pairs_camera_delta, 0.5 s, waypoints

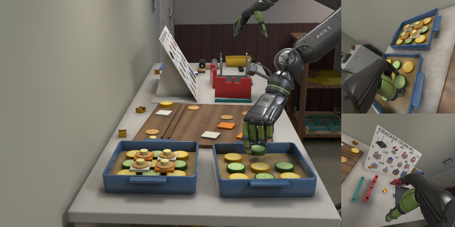R 308 -302 1705, 2 95 31, -88 -12 45, 96, tips 15 -12 123, 21 106 124, 4 106 125, -13 107 122, -28 104 102. L 216 83 1114, 2 95 32, 72 -24 65, 27, tips 15 -18 124, 15 -74 125, 7 -45 64, -10 -42 57, -22 -42 52. Base. Camera 1367, -2 -95 -31

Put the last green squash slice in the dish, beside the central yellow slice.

R: position x=+0 y=+0 z=+0 rotation rx=-0.1 ry=+0.0 rz=+0.0 thumb thumb_x=+0 thumb_y=+0 thumb_z=+0 | L: position x=+1 y=+23 z=+8 rotation rx=-0.1 ry=-0.3 rz=-0.2 grip=-15 thumb thumb_x=+0 thumb_y=-8 thumb_z=-1 index index_x=+1 index_y=+7 index_z=-1 middle middle_x=+0 middle_y=+0 middle_z=+0 ring ring_x=+0 ring_y=+1 ring_z=+1 little little_x=+0 little_y=+0 little_z=+0
